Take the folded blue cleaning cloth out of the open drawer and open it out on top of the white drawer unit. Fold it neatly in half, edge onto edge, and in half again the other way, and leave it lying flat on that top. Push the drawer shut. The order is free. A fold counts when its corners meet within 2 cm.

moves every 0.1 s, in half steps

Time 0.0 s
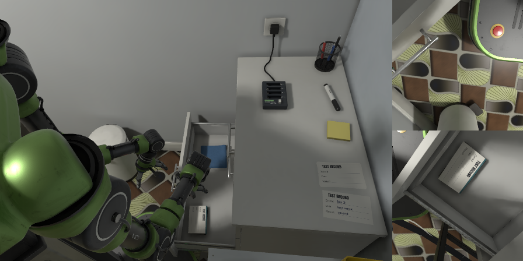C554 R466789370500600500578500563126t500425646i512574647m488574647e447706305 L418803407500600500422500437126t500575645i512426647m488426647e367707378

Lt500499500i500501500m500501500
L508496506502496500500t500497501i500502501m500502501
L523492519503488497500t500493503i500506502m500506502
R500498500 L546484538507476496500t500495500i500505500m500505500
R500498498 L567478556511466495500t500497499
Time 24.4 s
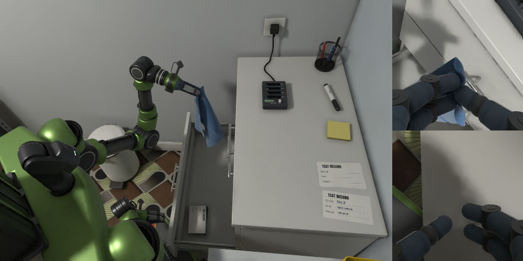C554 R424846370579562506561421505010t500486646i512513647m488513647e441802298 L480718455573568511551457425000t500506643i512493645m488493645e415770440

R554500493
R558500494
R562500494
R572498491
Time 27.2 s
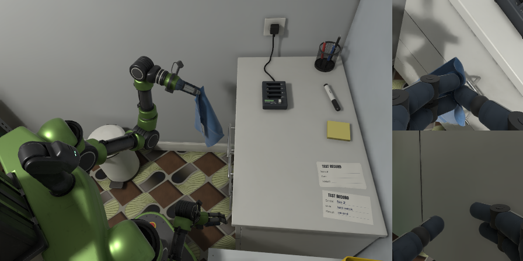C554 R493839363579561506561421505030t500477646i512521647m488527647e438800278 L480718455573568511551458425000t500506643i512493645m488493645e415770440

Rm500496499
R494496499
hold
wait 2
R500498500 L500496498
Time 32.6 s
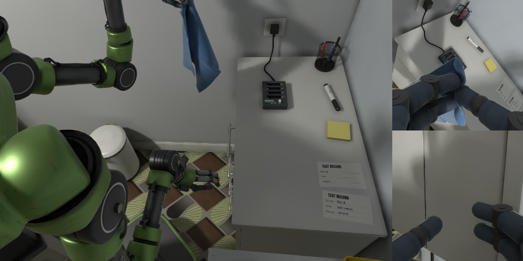C554 R491740363579561506561421505030t500476646i512523647m488523646e439703277 L480620455573568511551458425000t500506643i512493645m488493645e415672440

L500482498
R500490500 L500490498
hold
hold
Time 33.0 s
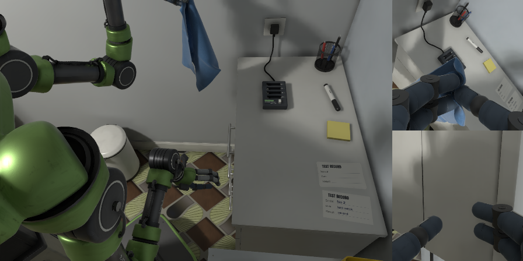C554 R491739363579562506561421505030t500476646i512523647m488523646e439701277 L480619455573568511551458425000t500506643i512493645m488493645e415670440

hold
hold
R499496502505504495500 L513502487504504499500
R499494506508508490500t500499500i500501500 L531508476508510498500
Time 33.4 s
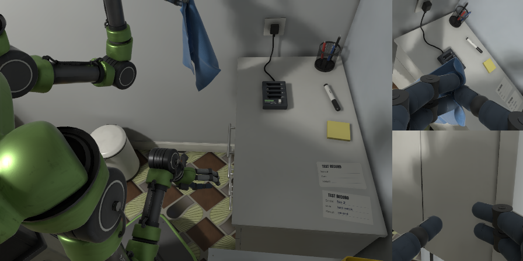C554 R491738364579560506560420503030t500476646i512523647m488523646e439701277 L481619455573568511550458424000t500506643i512493645m488493645e415670440

R503494512512514483500 L556516458514518497500
R504492516516518480500m500501500 L577522443518524496500
R506490517517520475500 L593526431521528495500
R505490519519522475500t500499500i500501500 L601528423523530494500
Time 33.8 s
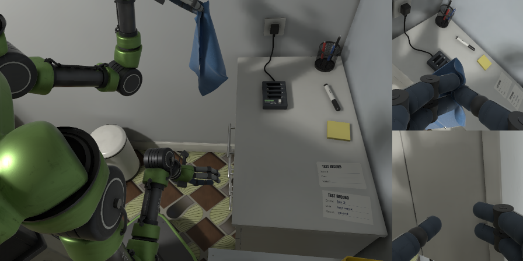C554 R492737366586551502551414491032t500475646i512524647m488524647e440701278 L493623446575565508539465415000t500506643i512493645m488493645e420672434

R505488519518522473500 L602526418523530494500
R505488519521522475500 L601526414524530496500
R507486519521522475500 L596522411522528499500
R510482518523522476500m500501500 L593518408522528499500
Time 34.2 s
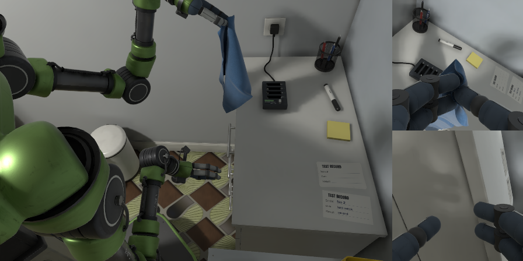C554 R493735370592538495536410476033t500474646i512524647m488524647e442702281 L510627433577563504524476406000t500506643i512493645m488493645e429672424

R512480518523520476500 L591514407520526499500
R516474517526520478500 L589512405521524501500
R520468514528520481500 L586508404519522504500
R524462513531518482500 L584508402517522504500
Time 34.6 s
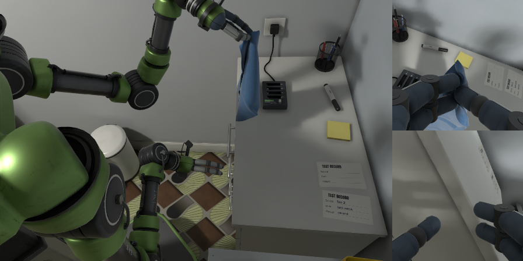C554 R496731372595528489521411459033t500474646i512524647m488525647e442702285 L525629418577564500511487401000t500506643i512493645m488493645e437669415

R527456508532516486500 L581506401517522504500
R530450505534514488500 L579506401517520504500
R533446502537514489500 L579504401517520504500
R535442502537514491500 L579504401518520506500
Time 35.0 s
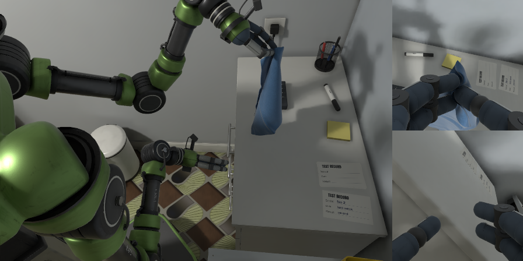C554 R502723373596524486512420442033t500474646i512524647m488525647e442702285 L538631402575566498500497400000t500506643i512493645m488493645e446664406

R537442501537512493500 L579504401518520506500
R537442501537512493500 L579504401518520506500
R539444501537510493500 L579504401517520504500
R539446501537510493500 L577504402515520505500
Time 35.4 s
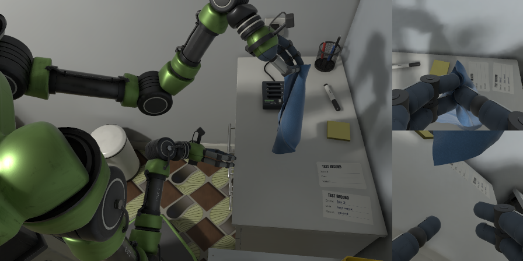C554 R508714373596524484505433426033t500474646i512524647m488525647e441702285 L552632387572569496488507401000t500506643i512493645m488493645e454655397

R540448505537510493500 L572512407516518507500
R543452506537512493500 L563520417514516509500
R545456510537512493500 L547532439511512512500
R548462511537512493500 L530540462508508515500
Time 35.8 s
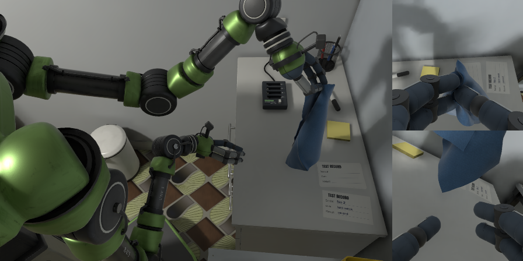C554 R516707374595525483498450413033t500474646i512524647m488525647e441702286 L562636374567574496479513403000t500506643i512493645m488493645e460646389

R548466513537512493500 L514542480504504516500
R551470515538510495500 L503542493501502514500
R551474517538510495500 L498538499501502512500
R553478516538510495500 L498532499500500510500
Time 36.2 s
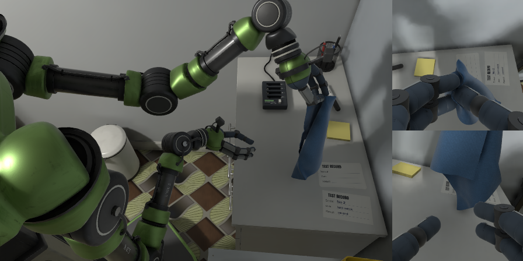C554 R524702377595526483491470405033t500474646i512524647m488525647e441703290 L563643372561579496477513404000t500506643i512493645m488493645e461644387

R551480517536510496500 L498522499
R549484515532510497500 L496510499501500504500
R541486515528508496500 L496502501
R531490511522506497500
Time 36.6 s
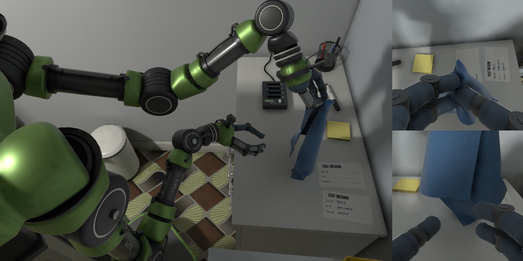C554 R532700379595527482485487402033t500474646i512524647m488525647e442703295 L563645372559581496477512404000t500506643i512493645m488493645e461644387

R518494508
R509496504506502499500
hold
hold
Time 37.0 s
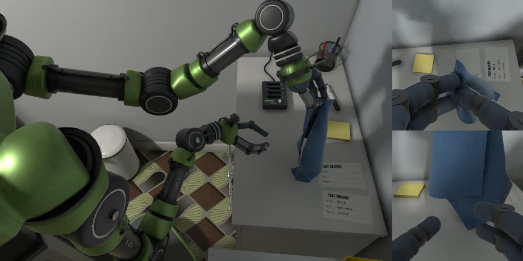C554 R534699380594527482484491402033t500474646i512524647m488525647e443703296 L563645372559581496477512404000t500506643i512493645m488493645e461643387

hold
hold
R496498501
R494498501 L494498501
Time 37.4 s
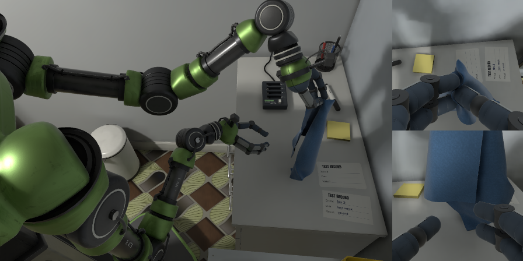C554 R534699380594527482484491402033t500474646i512524647m488525647e443703296 L563645372559581496477512404000t500506643i512493645m488493645e461643387

R493496504
hold
hold
hold
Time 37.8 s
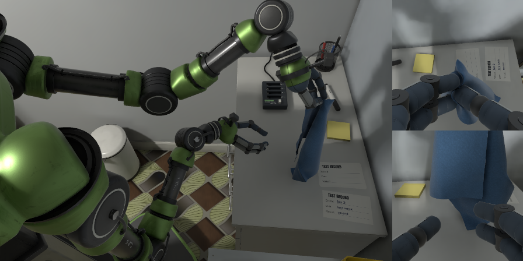C554 R534699380594527482484491402033t500474646i512524647m488525647e443703297 L563645373559581496477512404000t500506643i512493645m488493645e461644387

L496498501
hold
hold
hold
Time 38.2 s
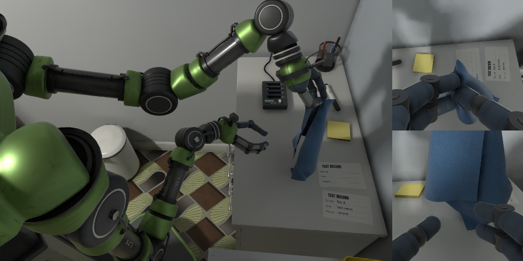C554 R534699380594527482484491402033t500474646i512524647m488525647e443703297 L563645373559581496477512404000t500506643i512493645m488493645e461644387

hold
hold
hold
hold
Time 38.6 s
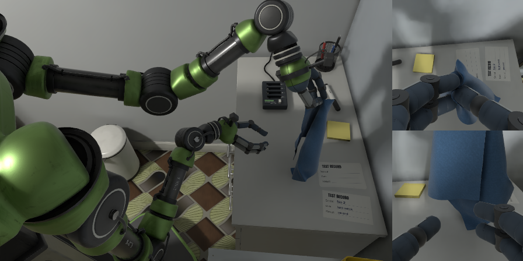C554 R534699380594527482484491402033t500474646i512524647m488525647e443703297 L563645373559581496477512404000t500506643i512493645m488493645e461644387

hold
hold
hold
hold
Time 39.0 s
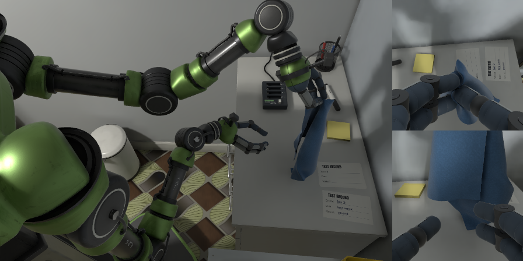C554 R534699380594527482484491402033t500474646i512524647m488525647e443703297 L563645373559581496477512404000t500506643i512493645m488493645e461644387

hold
hold
hold
hold
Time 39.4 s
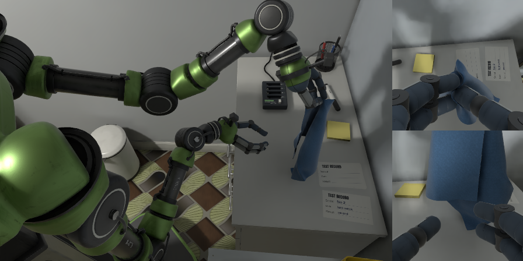C554 R534699380594527482484491402033t500474646i512524647m488525647e443703297 L563645373559581496477512404000t500506643i512493645m488493645e461644387

hold
hold
hold
hold
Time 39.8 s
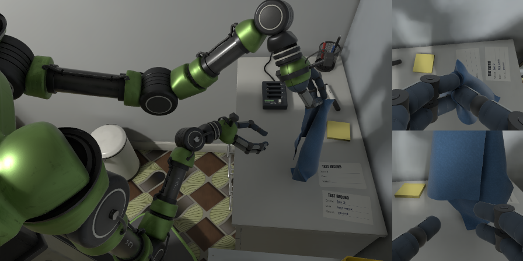C554 R534699380594527482484491402033t500474646i512524647m488525647e443703297 L563645373559581496477512404000t500506643i512493645m488493645e461644387

hold
hold
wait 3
R494500493500492500500 L491498504501504498500
R493500487500484500500 L483498508505506497500
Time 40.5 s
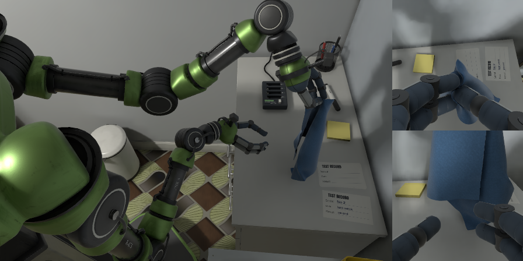C554 R534699380595528484486491401033t500474646i512524647m488525647e443703296 L563645373559580496476513404000t500506643i512493645m488493645e461644387

R491502480500476500500 L478500509507510494500
R488502476500470500500 L476500510509510494500
R488502474500466500500 L476502512509512494500
R488500474500466500500 L476500512509512494500
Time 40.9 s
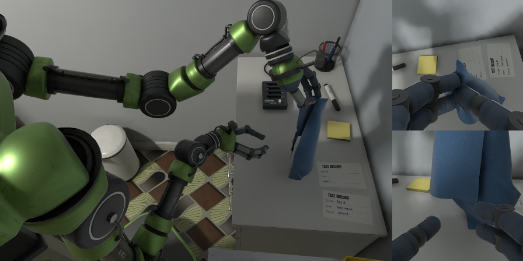C554 R532700377596528500502491400033t500474646i512524647m488525647e438702287 L560645374562578496471518406000t500506643i512493645m488493645e459647388

R490500474500466502500 L477500514509512494500
R490500474500466502500 L477502514509512496500
R490502474500464500500 L477500514509512494500
R488500476500464500500 L476500512509512494500
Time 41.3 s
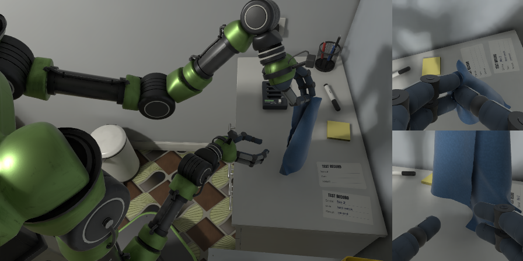C554 R531701373594529518521491403033t500474646i512524647m488525647e431701280 L556646377564577496465524409000t500506643i512493645m488493645e458650389

R488500476500464500500 L476500510509510494500
R489500478502466500500 L476500510509510494500
R491500480502470500500 L478500511509510496500
R492498485502476500500 L480500511507510496500
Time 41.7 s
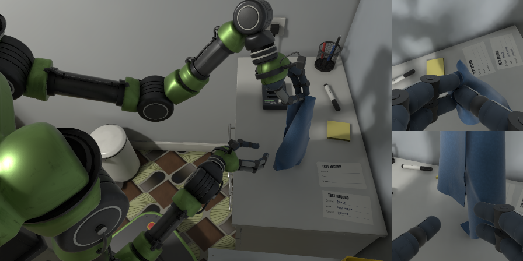C554 R530701369589530534538491408033t500474646i512524647m488525647e423699278 L553646378566575496461530413000t500506643i512493645m488493645e456653390

R494496491 L487500507505506497500
L491500504
hold
R496498501500498500500
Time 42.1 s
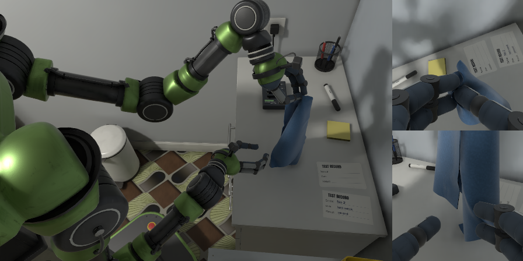C554 R529701369587529539543492410033t500474646i512524647m488525647e421699279 L552646379567574496459531414000t500506643i512493645m488493645e456654390

hold
hold
hold
hold
hold
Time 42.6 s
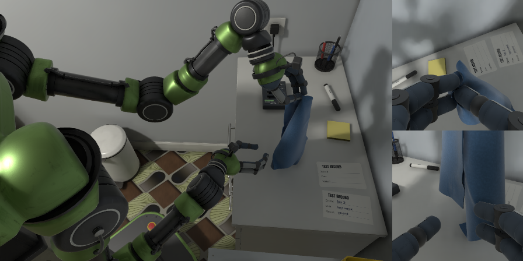C554 R529701369587530539543492410033t500474646i512524647m488525647e421699279 L552646379567574496459531414000t500506643i512493645m488493645e456654390

hold
hold
hold
hold
hold
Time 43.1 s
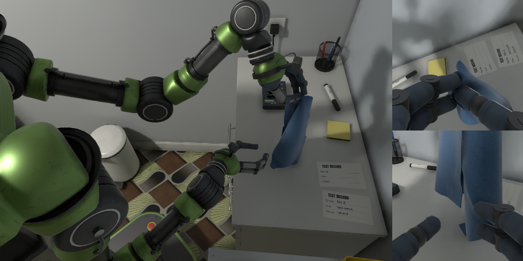C554 R529701369587530539543492410033t500474646i512524647m488525647e421699279 L552646379567574496459531414000t500506643i512493645m488493645e456654390

R509504510500498498500
R520510522501494498500
R535516533501492498500
R541518535501492498500
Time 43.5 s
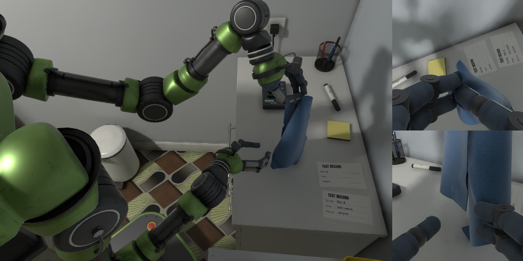C554 R531702371587529541545492411033t500474646i512524647m488525647e424700281 L552646379567574496459531414000t500506643i512493645m488493645e456654390

R546514530
R546512522500496498500
R545508516
R542506513
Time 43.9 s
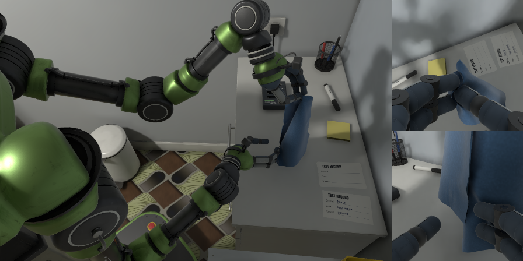C554 R539704376586528544547492412033t500474646i512524647m488525647e430701287 L552646379567574496459531414000t500506643i512493645m488493645e456654390

R537504516
R530504522
R522502526
R515504529
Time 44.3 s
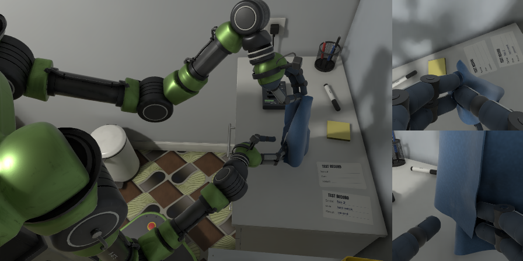C554 R546706379586528544548491412033t500474646i512524647m488525647e436702291 L552646379567574496459531414000t500506643i512493645m488493645e456654390

R511502528
R508502527
R505500519
hold
